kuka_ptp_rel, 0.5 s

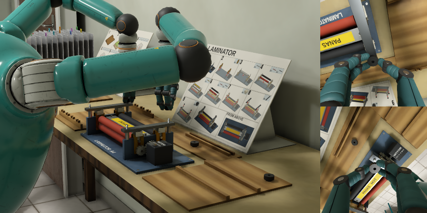R joints 116 58 -62 105 102 -103 -143, 477 -114 950, -1 -2 -100, -79 -61 2, 16, tips 0 -17 145, 12 14 146, -12 17 147. L joints 150 65 -116 109 -62 69 132, 479 150 915, -1 0 -100, 33 94 0, 15, tips 0 17 145, 12 -17 146, -12 -14 145. Torso joints 368. Base. Camera -274 -1378 1308, 48 84 -24, 87 -50 0

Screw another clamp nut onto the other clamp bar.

R: PTP_REL {A1 -1.27, A2 -0.58, A3 -0.20, A4 1.40, A5 -0.78, A6 0.79, A7 -1.31}
R: GRIP(0.7)
R: SET_middle({middle_x 0.0, middle_y 0.0, middle_z -0.2})
L: GRIP(0.0)
L: SET_thumb({thumb_x 0.0, thumb_y 1.2, thumb_z 0.4})
L: SET_index({index_x 0.0, index_y -1.2, index_z 0.1})
